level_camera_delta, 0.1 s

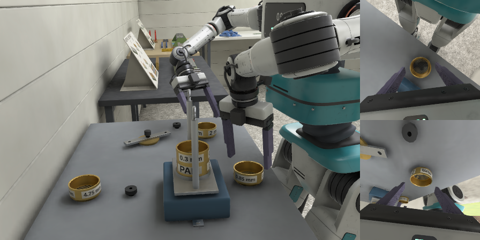R 74 403 1155, 34 77 -54, 84 1 54, 102. L 171 406 822, 12 98 13, 74 0 -67, 102. Base. Camera 473, -1 34 94, 100 4 0

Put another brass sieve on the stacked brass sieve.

R500500500500500500500 L500507500 B500500500
